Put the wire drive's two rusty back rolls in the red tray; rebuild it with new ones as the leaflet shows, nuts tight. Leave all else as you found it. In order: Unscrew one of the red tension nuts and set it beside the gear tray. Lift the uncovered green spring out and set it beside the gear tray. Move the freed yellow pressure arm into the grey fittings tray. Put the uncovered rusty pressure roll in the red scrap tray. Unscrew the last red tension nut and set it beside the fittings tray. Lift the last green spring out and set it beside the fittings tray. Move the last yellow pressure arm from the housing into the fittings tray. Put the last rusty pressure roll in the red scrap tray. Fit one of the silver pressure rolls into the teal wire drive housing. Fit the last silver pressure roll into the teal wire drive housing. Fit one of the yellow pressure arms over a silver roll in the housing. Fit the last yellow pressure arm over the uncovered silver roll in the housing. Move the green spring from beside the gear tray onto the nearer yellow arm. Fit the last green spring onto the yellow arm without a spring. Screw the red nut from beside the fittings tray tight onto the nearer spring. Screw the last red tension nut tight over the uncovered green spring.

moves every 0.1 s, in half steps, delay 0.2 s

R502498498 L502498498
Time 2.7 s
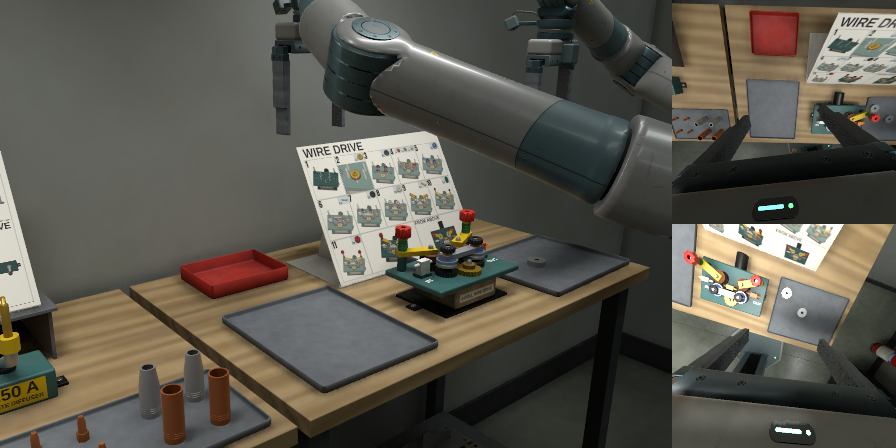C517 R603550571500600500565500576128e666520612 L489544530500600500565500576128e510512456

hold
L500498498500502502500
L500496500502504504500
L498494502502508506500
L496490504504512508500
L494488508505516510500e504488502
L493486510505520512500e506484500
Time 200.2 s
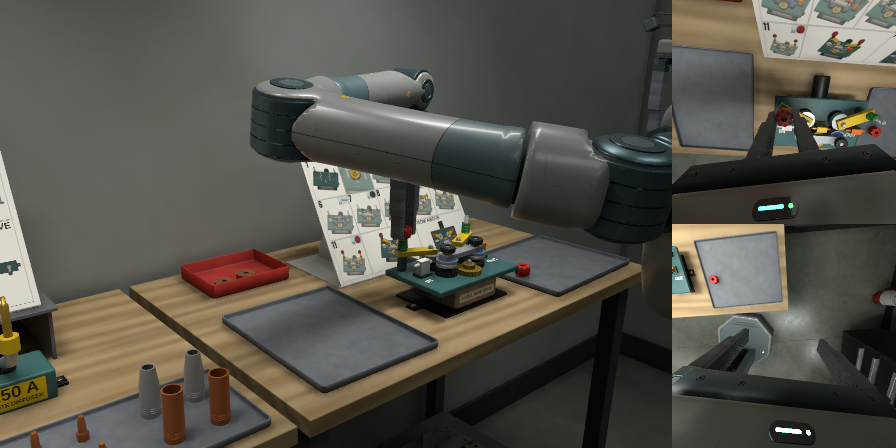C517 R674549583500600500589500546128e751514572 L532594540500600500570500572030e484531469

L500496498500600500500
hold
hold
hold
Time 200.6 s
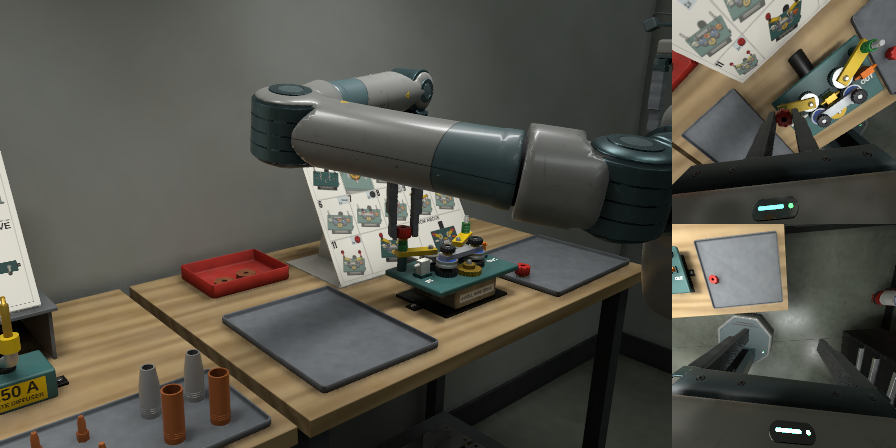C517 R674549583500600500589500546128e751514572 L532594540500600500599500511030e484533470

hold
hold
L500496496500528500500e500496500
L500496496500548500500
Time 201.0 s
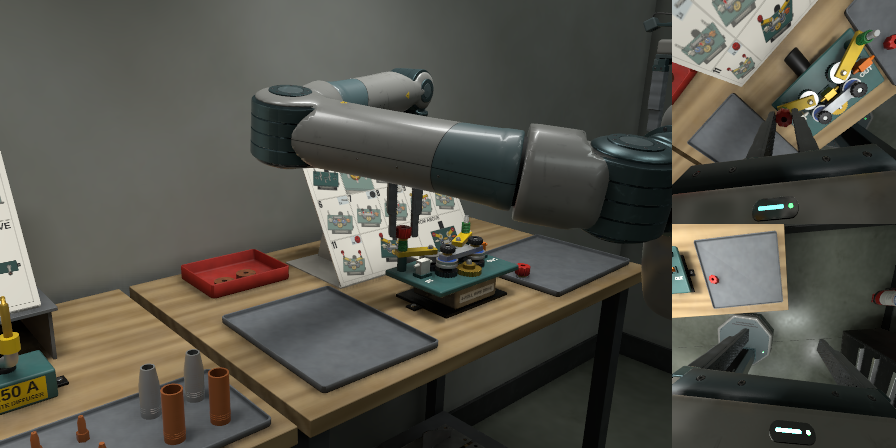C517 R674549583500600500589500546128e751514572 L532594540500600500600500506030e484533470

L500496496500546500500
hold
hold
hold
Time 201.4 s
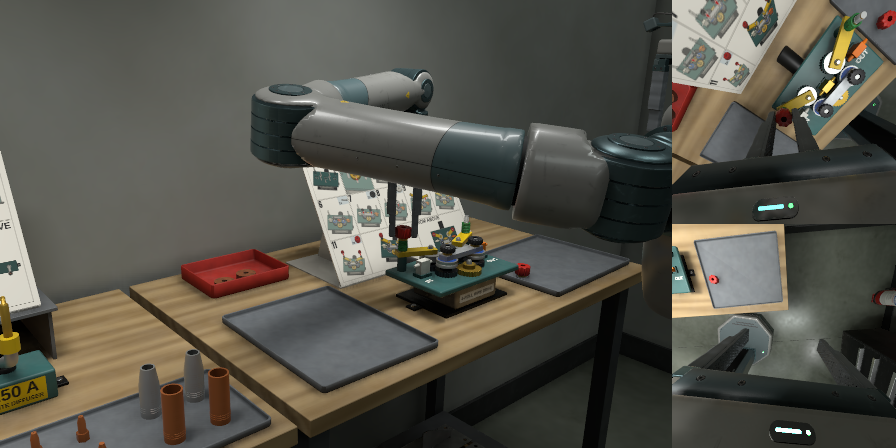C517 R674549583500600500589500546128e751514572 L532594540500600500599500487030e484533470

hold
hold
L500496498500506500515
L500496498500504500513
hold
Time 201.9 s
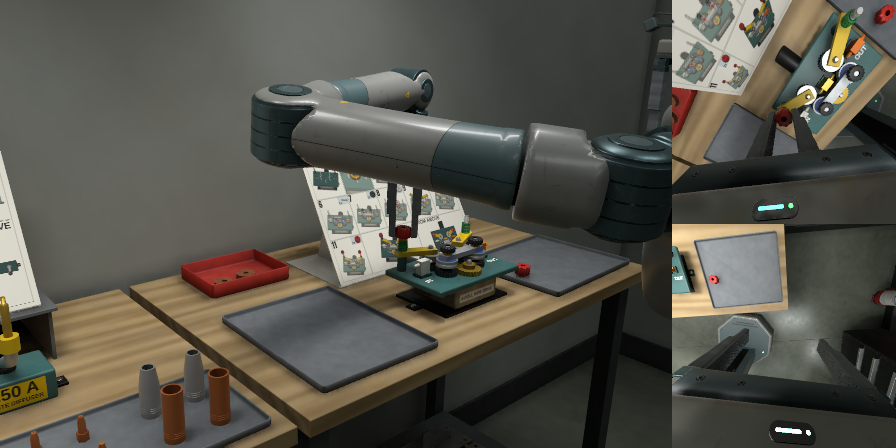C517 R674549583500600500589500546128e751514572 L532594540500600500599500485029e484533470

hold
L502488498502498500500
L504464498502494500500
L518448505500474500500
L545450517500444500500
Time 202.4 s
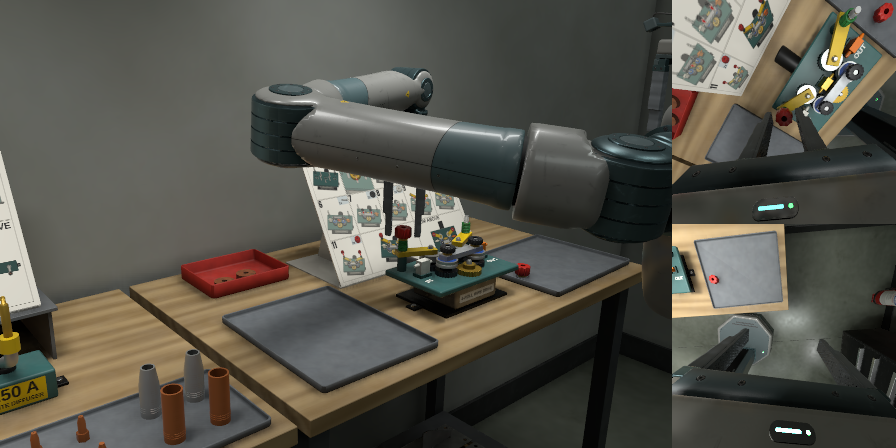C517 R674549583500600500589500546128e751514572 L532594540500600500599500484042e484533470

L570464530500416500504e534458564
L591482541500398500500
L599496544500390500500
L605506546500388500500
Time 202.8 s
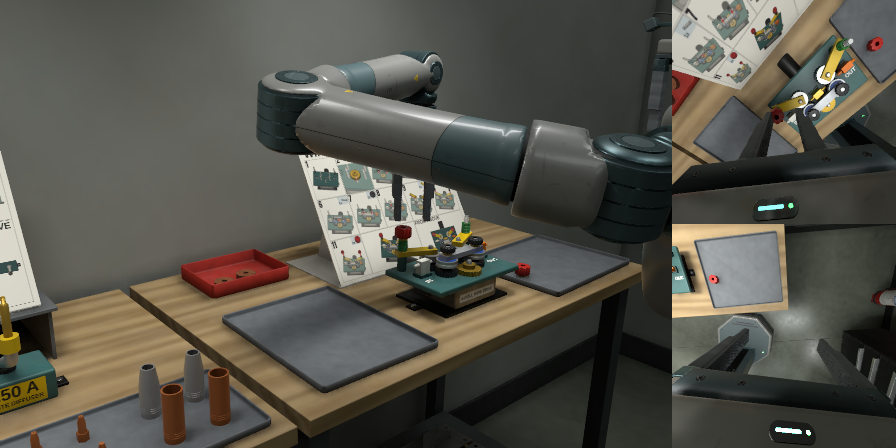C517 R674549582500600500589500546128e751514572 L537586543500600500600500509047e487528475

L605514544500386500500
L605520544500384498500e561484589
L603526544502384498503e565482584
L601530542502384498500
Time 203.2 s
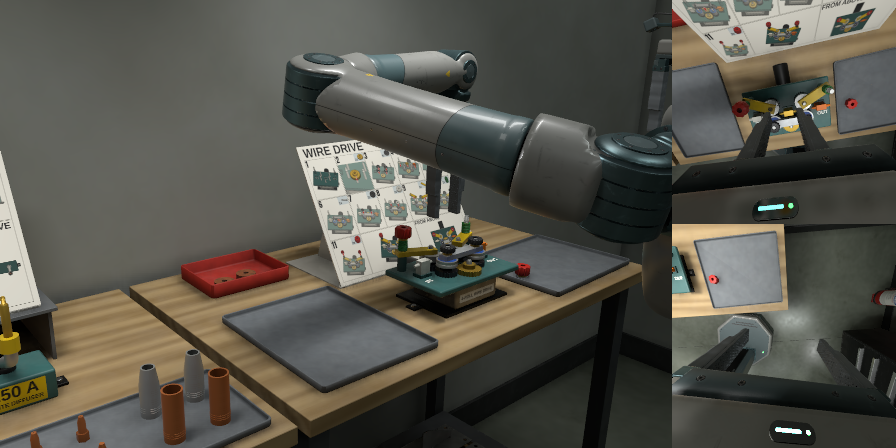C517 R674549583500600500589500546128e751514572 L554587550499600500575501566046e495523489

L599534542502384500500
L599540540500384500496
L597546540500386500500
L595550541502386498500
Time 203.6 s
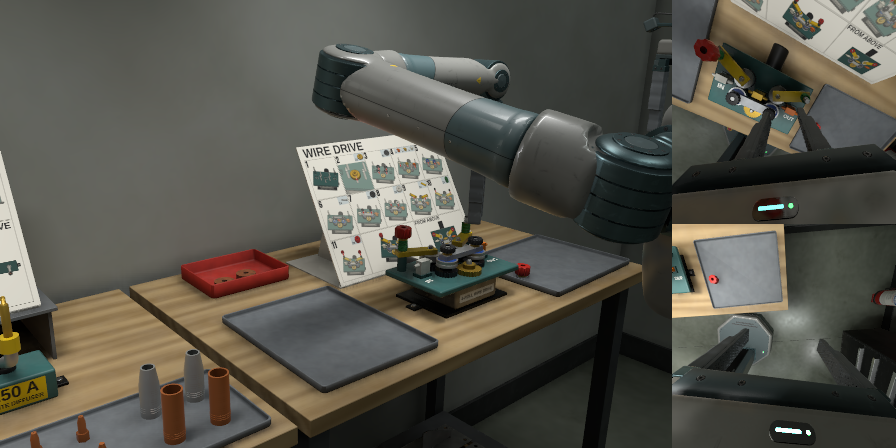C517 R674549583500600500589500546128e751514572 L571592558500600500519500598049e506520503

L588556539502386500500e574510566
L582564535502384500500
L574572530502388500500
L560580525502392500500
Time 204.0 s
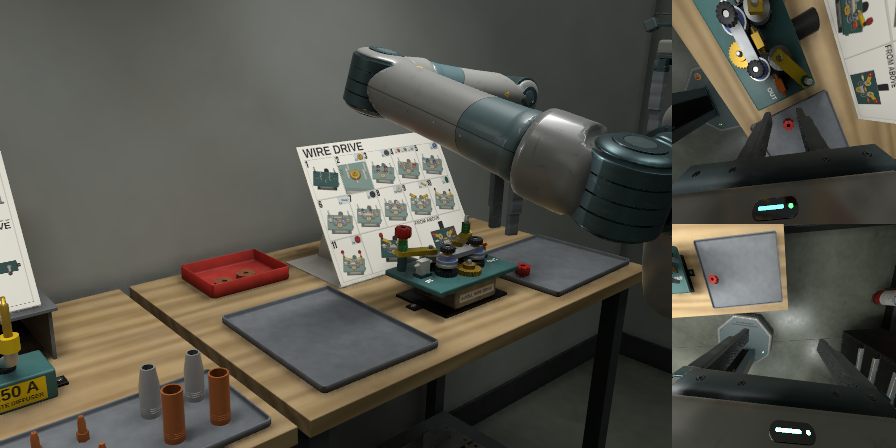C517 R674550583500600500589500546128e751514572 L586600565500600499455501589045e518522515

L543576518502408500500
L525564511502428500500
L512544503502452500500
L504526500
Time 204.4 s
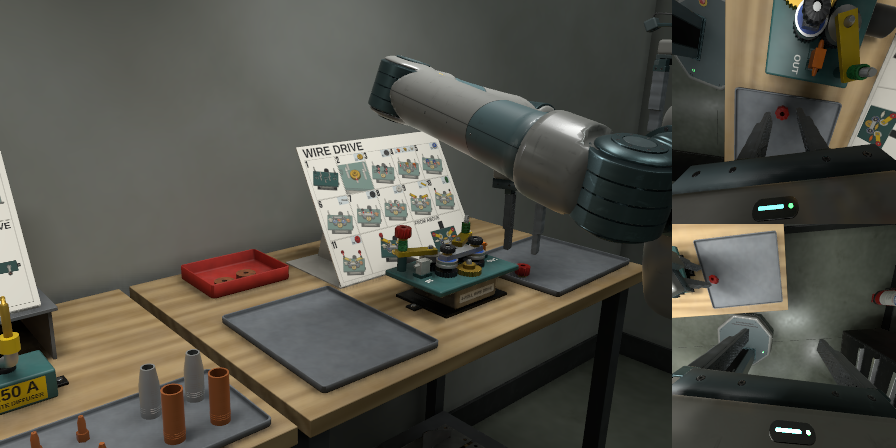C517 R674549583500600500589500546128e751514572 L597613570500600499412500547045e528526524

L500510498
hold
hold
hold
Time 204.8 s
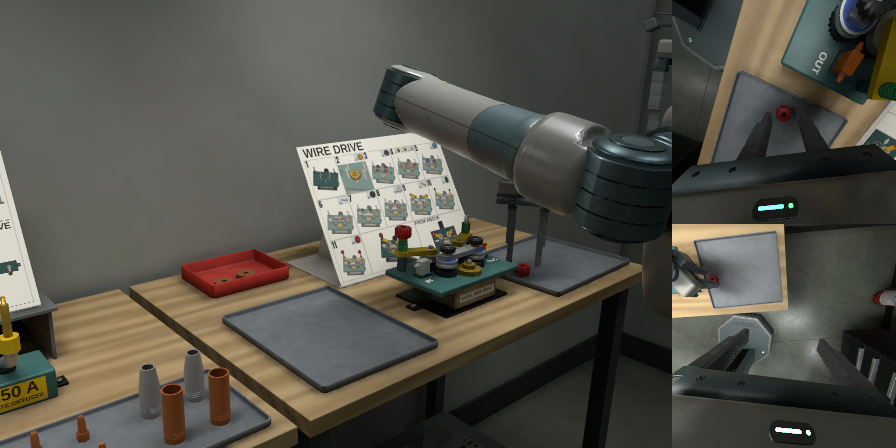C517 R674549583500600500589500546128e751514572 L599619571500600499404500528045e530529525

L500520496
L500540496
L500540496
L500524498500500500460
L500508498502500500460
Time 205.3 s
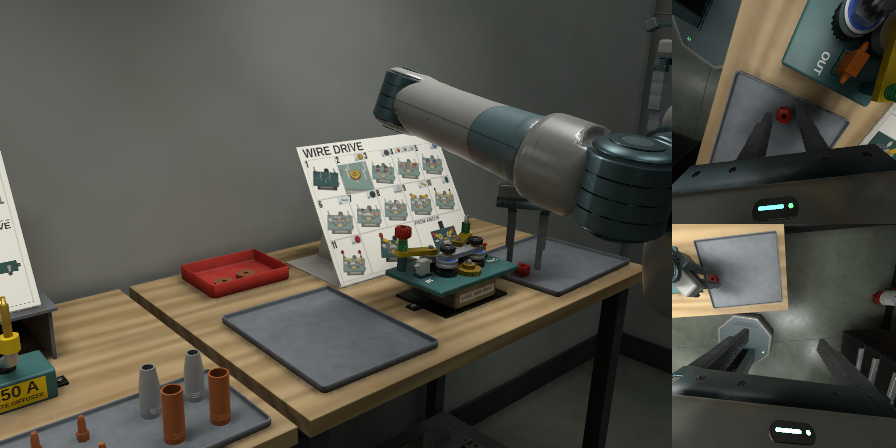C517 R674549583500600500589500546128e751514572 L599621570500600500404500528045e530531526

L500500496502500500469
hold
L498496496500494500500
L488474497500468500500
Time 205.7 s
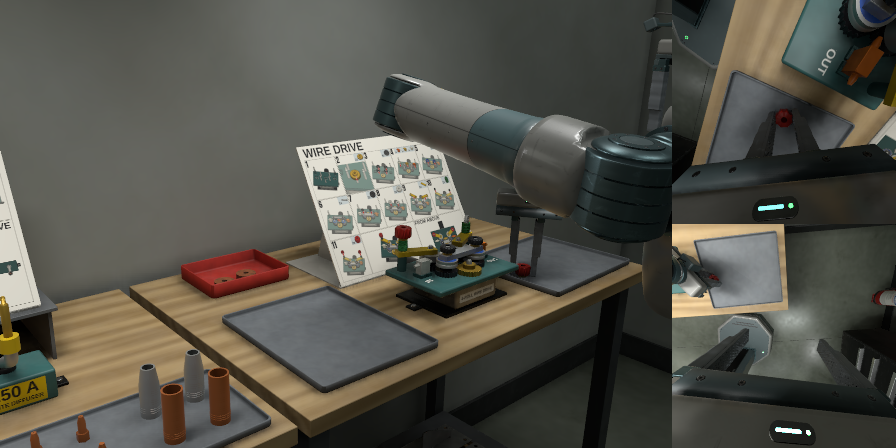C517 R674549583500600500589500546128e751514572 L599624570500600500404500528030e530533526

L478446497500436500500e485462485
L464420498500404500500e479440475
L452406495500386500500e474428467
L444402495500376500500e468428460
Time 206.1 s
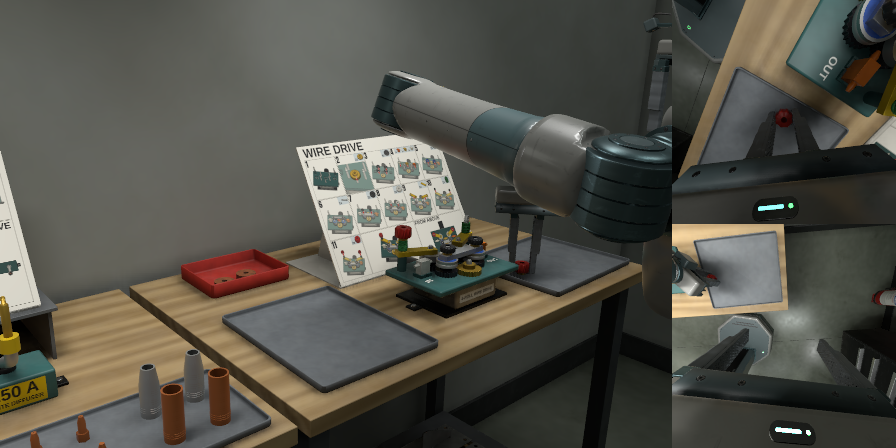C517 R674550583500600500589500546128e751514572 L597621570500600500401500513030e529530525

L440402495500372500500e469424456
L436404496498370500500
L432404494498370500500
L426408494498370500500
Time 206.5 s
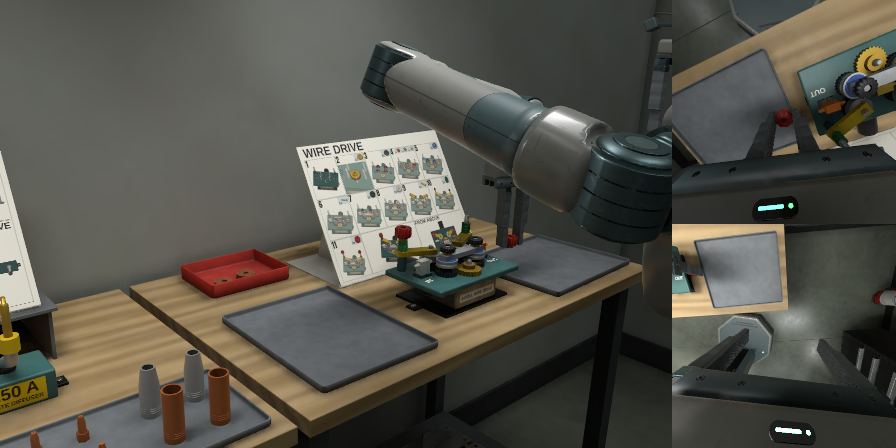C517 R674549583500600500589500546128e751514572 L589606570500600501414500449030e524518519

L422416495500370500500
L422436495500380500500
L428462494500392500500
L448496495500414500500
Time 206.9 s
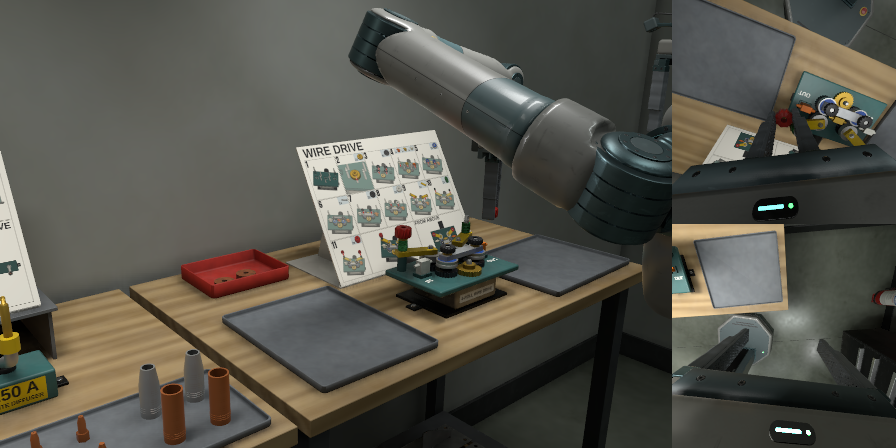C517 R674549583500600500589500546128e751514572 L577591570500600500472500404030e519507510

L468518496500436500500
L486522497500462500500
hold
hold
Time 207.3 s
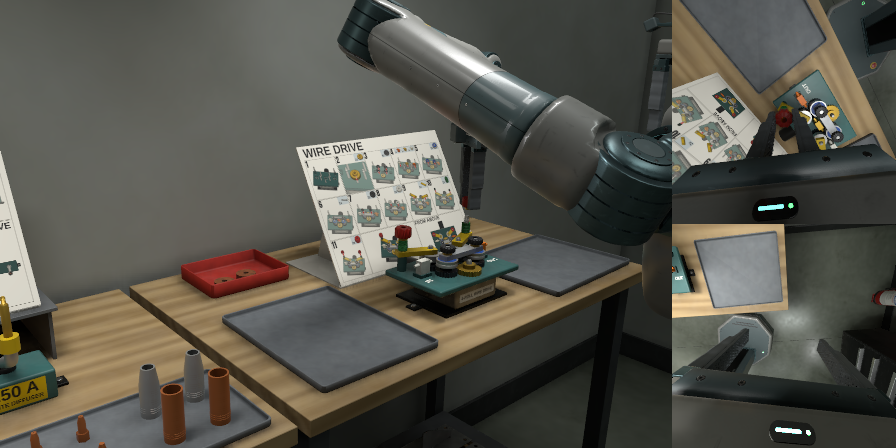C517 R674549583500600500589500546128e751514572 L568588569500600500525500403030e515503504

L500500496500498500500
hold
hold
L500500498
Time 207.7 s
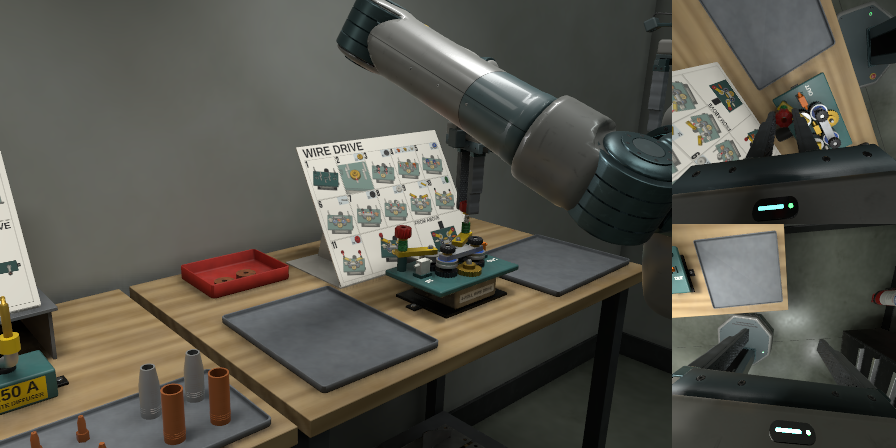C517 R674549583500600500589500546128e751514572 L567590569500600500533500406030e515503504

L500502498
L500508498
L500516498
L500520496
L500520496
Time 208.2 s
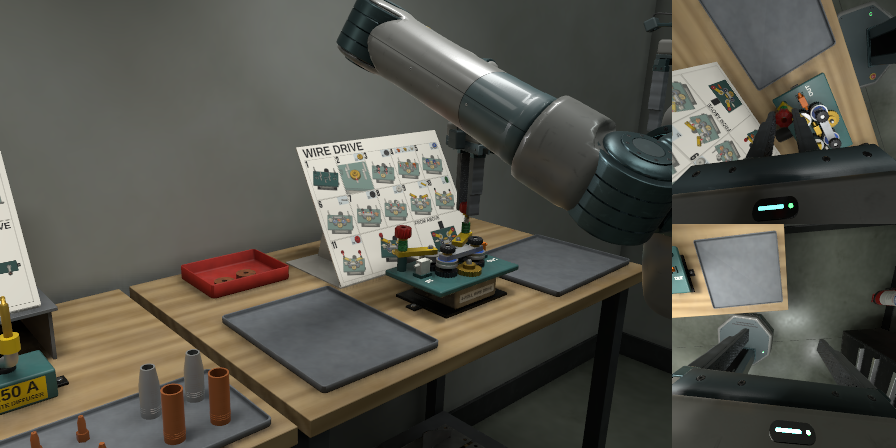C517 R674549583500600500589500546128e751514572 L567591569500600500533500405030e515504505

L500514496
Le504502506
hold
hold
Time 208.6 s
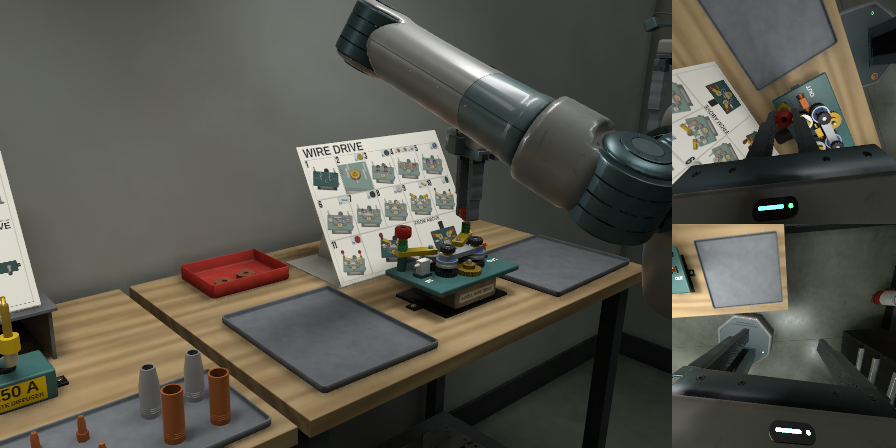C517 R674549583500600500589500546128e751514572 L567593569500600500533500405030e515505505

hold
L500506498500544500500
L500506498500588500500
L500506498500620500500
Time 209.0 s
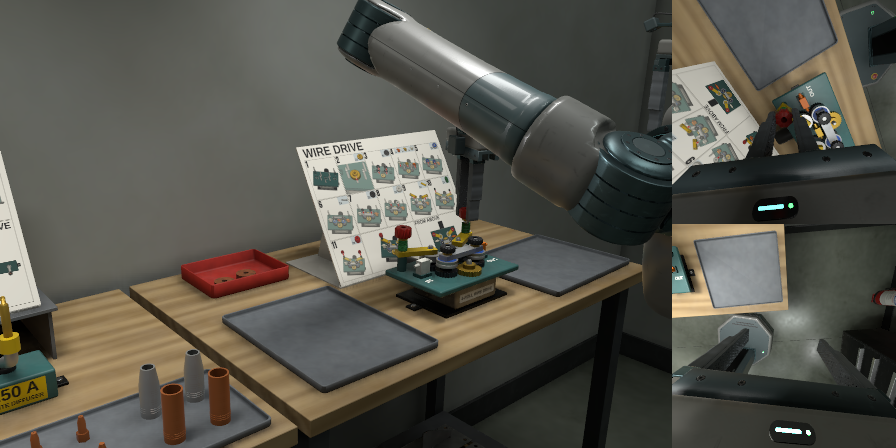C517 R674549583500600500589500546128e751514572 L567593569500600500532500405030e515504505

L500506498500634500500
L500506498500638500500e488536507
L500506498500640500500
L500506498502640500500
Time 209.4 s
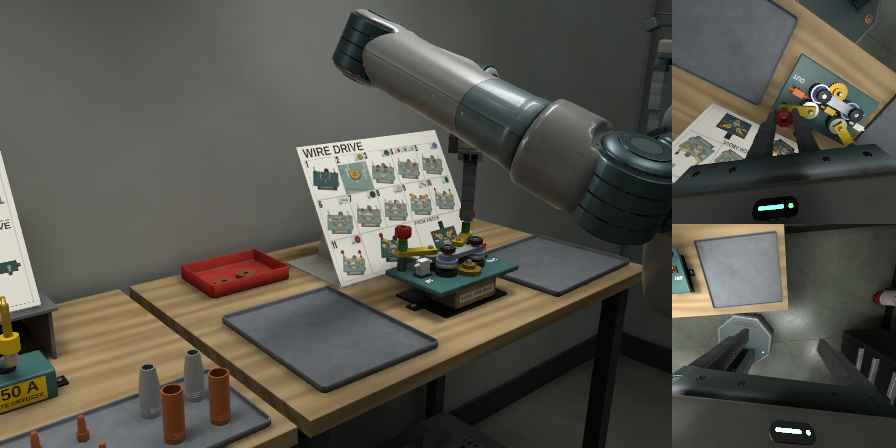C517 R674549583500600500589500546128e751514572 L567594569500600500468500405030e513509506

L500506498502640500500
L500506498500640500500
L500506498500640500500e492530504
L500506498500640498500
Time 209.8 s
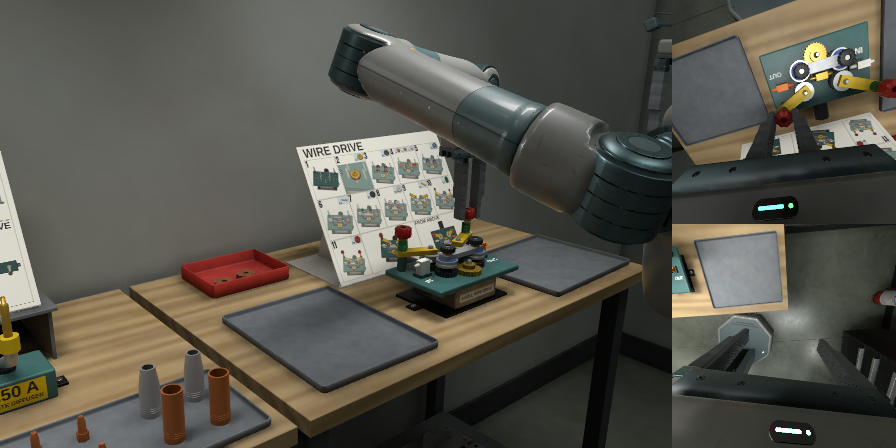C517 R674549583500600500589500546128e751514572 L567594569500600500410500456030e511513506

L500504498500640498500
L500504498500640498500
L500504498500640498500
L500504498500640498500e496524504
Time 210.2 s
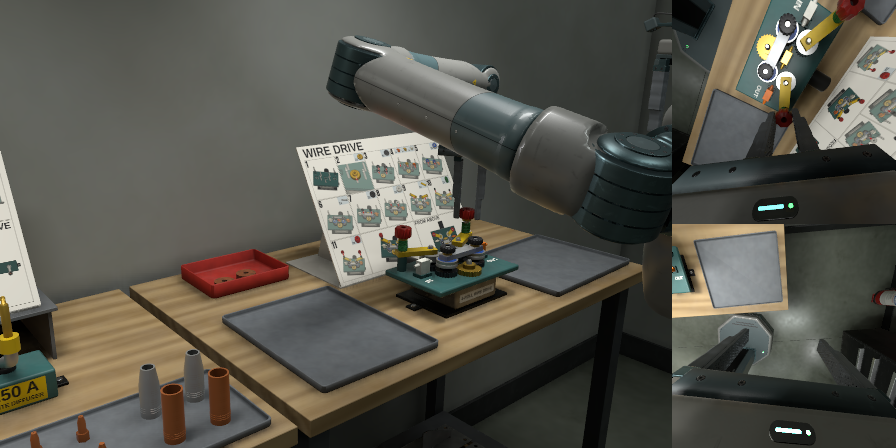C517 R674549583500600500589500546128e751514572 L567594569500600500405500532030e510518507

L500504498500640498500
L500504498500640498500
L500504498500640498500
L500504496500640498500
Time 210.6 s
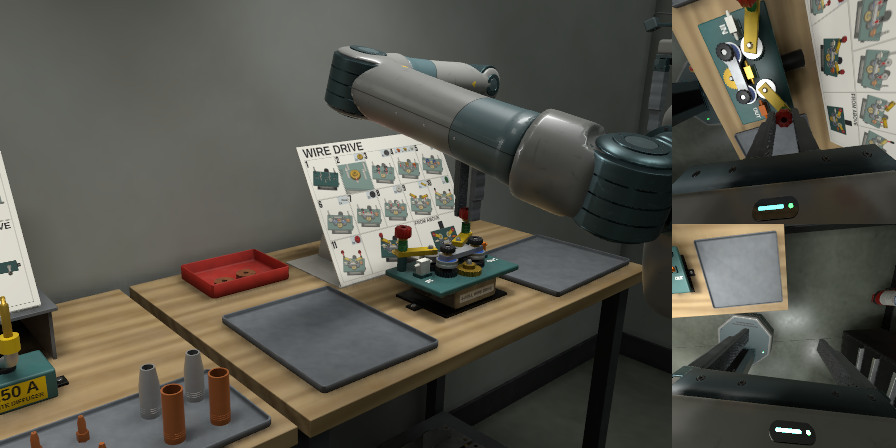C517 R674549583500600500589500546128e751514572 L567594569500600500456500590030e509521507

L500504496500640498500
L500504496500640500500e498522504
L500504498500640500500
L500504498500638500500
